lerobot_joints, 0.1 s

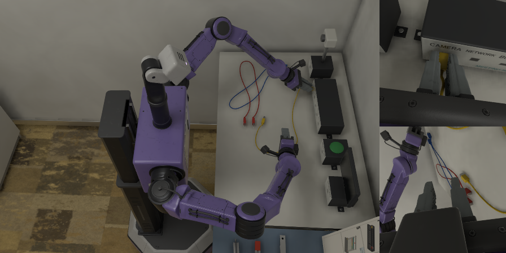R joints 102 25 59 93 30 -24 -15, 520 105 876, 9 94 -34, -3 -34 -94, 26. L joints 125 47 16 89 0 12 124, 675 414 806, 81 -3 -59, -4 -100 0, 14. Torso joints 633. Base. Camera 236 -764 2224, -7 56 -83, 100 3 -6
{"right_j1.pos": 101.9, "right_j2.pos": 24.9, "right_j3.pos": 58.7, "right_j4.pos": 93.3, "right_j5.pos": 29.5, "right_j6.pos": -24.4, "right_j7.pos": -15.2, "right_grip.pos": 28, "left_j1.pos": 124.8, "left_j2.pos": 47.5, "left_j3.pos": 15.6, "left_j4.pos": 88.9, "left_j5.pos": -0.3, "left_j6.pos": 11.8, "left_j7.pos": 123.9, "left_grip.pos": 15, "t1.pos": 632.7, "forward.pos": 0.0, "left.pos": 0.0, "turn_left.pos": 0.0}

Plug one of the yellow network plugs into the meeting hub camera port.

{"right_j1.pos": 101.7, "right_j2.pos": 24.5, "right_j3.pos": 58.6, "right_j4.pos": 92.5, "right_j5.pos": 29.7, "right_j6.pos": -24.9, "right_j7.pos": -14.8, "right_grip.pos": 28, "left_j1.pos": 122.5, "left_j2.pos": 47.3, "left_j3.pos": 17.9, "left_j4.pos": 86.7, "left_j5.pos": -0.9, "left_j6.pos": 11.7, "left_j7.pos": 124.1, "left_grip.pos": 0, "t1.pos": 632.6, "forward.pos": 0.1, "left.pos": 0.0, "turn_left.pos": 0.0}
